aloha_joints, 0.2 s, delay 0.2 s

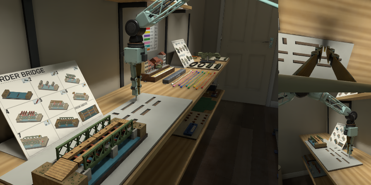R joints 4 61 61 0 58 -4, 1038 -71 73, 0 0 -100, -1 -100 0, 17. Torso joints 163. Camera 490 1019 430, 42 -86 -29, -90 -44 0
[0.071, 1.059, 1.066, 0.001, 1.020, -0.064, 0.10, 0.163]

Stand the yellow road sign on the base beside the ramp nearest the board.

[0.071, 1.058, 1.069, 0.001, 1.017, -0.064, 0.00, 0.163]
